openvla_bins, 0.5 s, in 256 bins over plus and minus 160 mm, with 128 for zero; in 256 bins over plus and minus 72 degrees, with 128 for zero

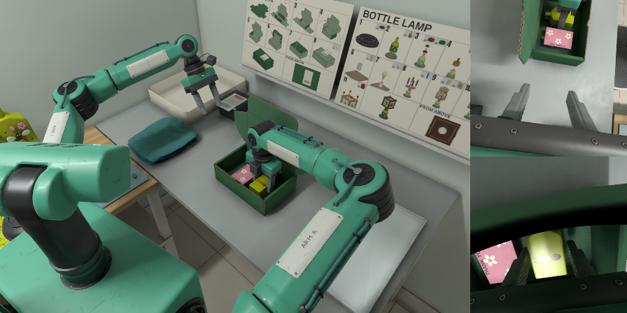R 92 89 1085, 5 73 68, 68 47 -56, 54. L -81 -171 1124, 37 87 33, -73 49 -47, 56. Base. Camera 837, -5 -74 -67

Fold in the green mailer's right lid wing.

141 84 64 129 111 111 55 128 128 128 128 128 128 129 128 128 128
